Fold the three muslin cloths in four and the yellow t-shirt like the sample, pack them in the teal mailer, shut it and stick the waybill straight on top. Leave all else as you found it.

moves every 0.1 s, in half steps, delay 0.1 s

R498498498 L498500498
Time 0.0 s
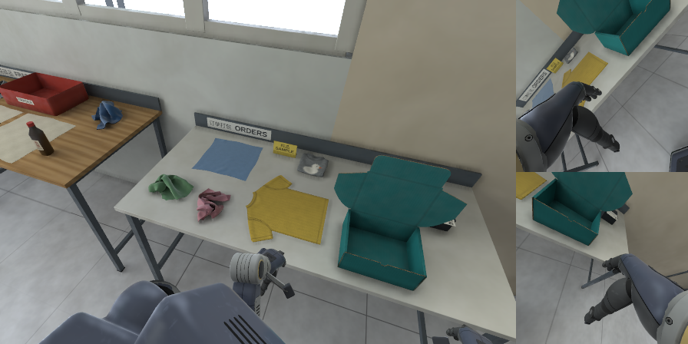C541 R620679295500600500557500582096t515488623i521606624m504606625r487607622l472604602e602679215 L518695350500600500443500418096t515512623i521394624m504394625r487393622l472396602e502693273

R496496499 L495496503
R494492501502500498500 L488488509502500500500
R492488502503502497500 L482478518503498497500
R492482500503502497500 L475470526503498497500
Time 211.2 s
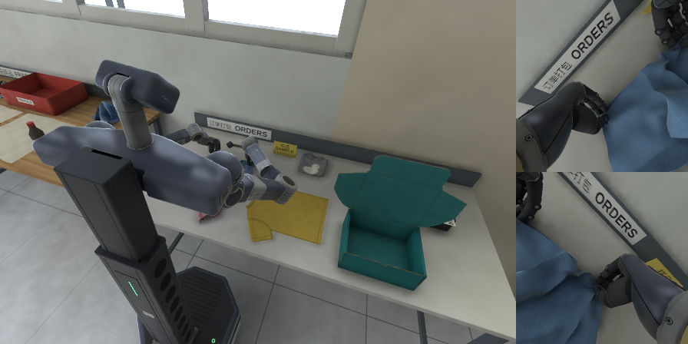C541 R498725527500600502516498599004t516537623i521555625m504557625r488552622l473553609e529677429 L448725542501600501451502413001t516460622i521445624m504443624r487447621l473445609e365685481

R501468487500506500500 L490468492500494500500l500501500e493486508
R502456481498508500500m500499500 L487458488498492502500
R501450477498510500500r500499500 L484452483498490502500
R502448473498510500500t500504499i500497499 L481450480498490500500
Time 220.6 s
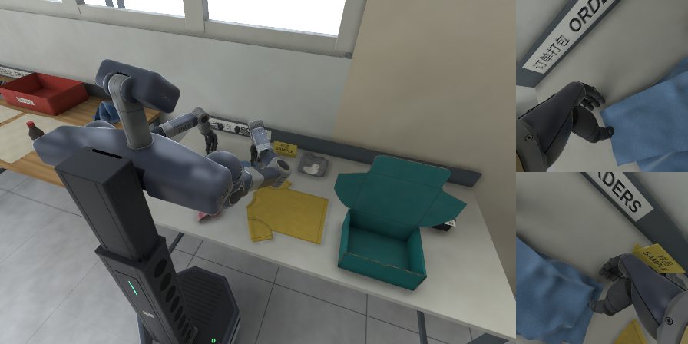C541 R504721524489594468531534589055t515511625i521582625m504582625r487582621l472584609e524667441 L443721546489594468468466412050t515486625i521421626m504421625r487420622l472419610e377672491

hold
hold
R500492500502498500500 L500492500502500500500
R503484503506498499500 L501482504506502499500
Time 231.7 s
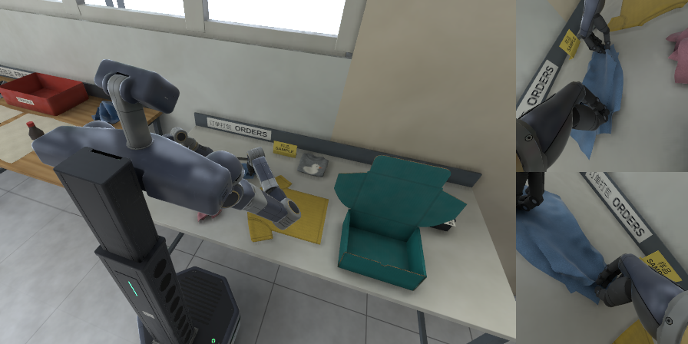C541 R499726506500600502496498600001t516539623i521554624m504557624r487552621l472554609e532688407 L443724514502600500403501476000t513460624i521448626m504445625r486446623l470444611e354692469

L498482498502512500500t500517499i499486499m501488499r502491499
L500482498500514500500i499492499m501495498r501493499l501494499
L500482498500514498500i499496499r501495499
L498484498500514498500t500501500
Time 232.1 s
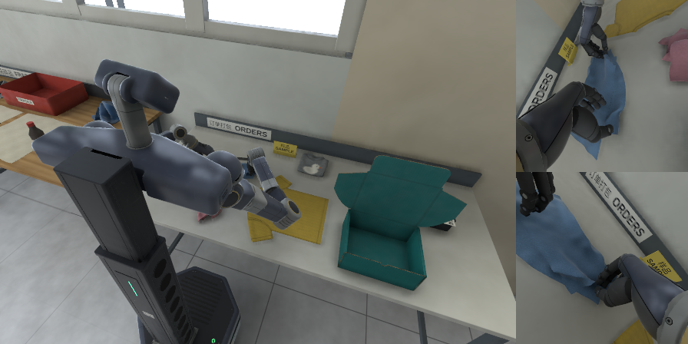C541 R499726506500600502496498600001t516539623i521554624m504557624r487552621l472554609e532688407 L443720514503600500401503486046t515484624i521423626m504423625r487424622l472420610e354689472

L498484500500512500500
L500484500500510500500
L500486498500510500500
L498490498500508500500
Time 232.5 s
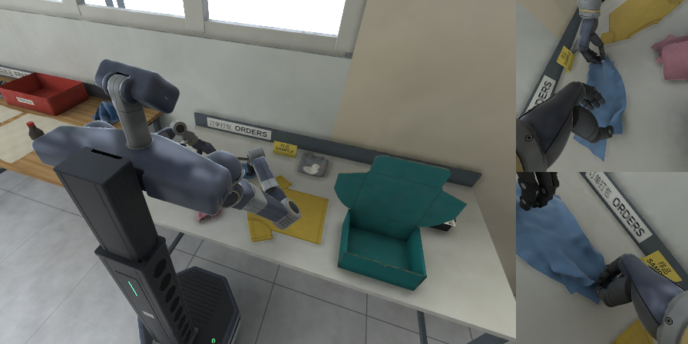C541 R499726506500600502496498600001t516539623i521554624m504557624r487552621l472554609e532688407 L443717515503600500400503494048t515485624i521422625m504422625r488421622l472419609e354688474

L500494498500506498500
L500496498
hold
hold
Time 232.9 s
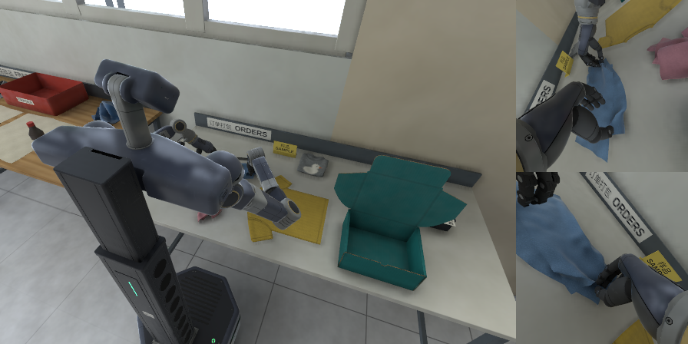C541 R499726506500600502496498600001t516539623i521554624m504557624r487552621l472554609e532688407 L443716514504600500400504499048t515485624i521422625m504422625r488421622l472419609e354687475

hold
L500504498500506500500
L499506496500512500500
L500508492500520502500
L500510490500526502500
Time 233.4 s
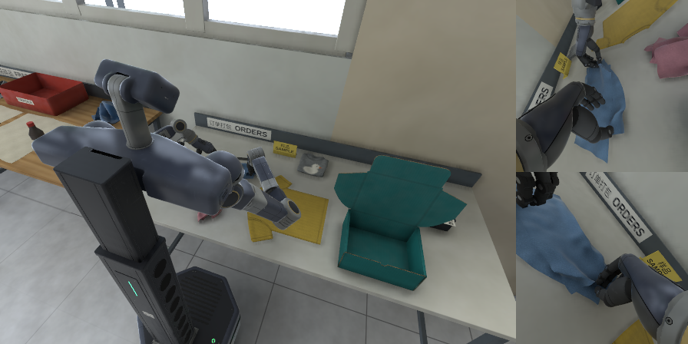C541 R499726506500600502496498600001t516539623i521554624m504557624r487552621l472554609e532688407 L443717514504600499400504505048t515485624i521422625m504422625r488421622l472419609e355686476

L500514490502528500500e507490513
L500514490502528500500
L500512490500530500500
L502512489498528500500
